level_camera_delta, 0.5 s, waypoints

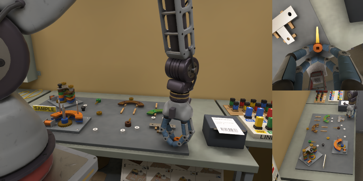R 136 358 553, -1 100 0, 81 0 -59, 20, tips 19 -17 147, 18 19 147, -18 6 143, -18 -6 143. Base. Camera 388, 0 31 95, 100 -1 0

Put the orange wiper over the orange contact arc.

R480458505500499500485t500512496i500482494m500495498r500505498 B500500500
